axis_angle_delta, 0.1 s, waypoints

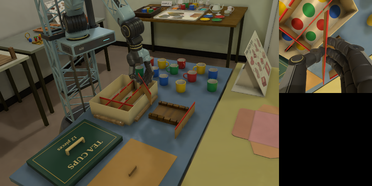R 722 -41 174, 6 8 -100, 48 87 10, 0, tips 0 -12 175, 30 9 177, 0 9 177, -30 9 178. Base. Camera 1525 -778 767, -64 56 -52, 69 72 -8

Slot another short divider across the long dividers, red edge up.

position: -4.6 -1.7 -0.1; rotation: -0.02 0.04 1.00 15.5; thumb: 0.0 1.5 -0.7; index: 0.0 -0.8 -0.3; middle: 0.0 -0.8 -0.3; ring: 0.0 -0.9 -0.4
base: 0.0 0.0 -0.1
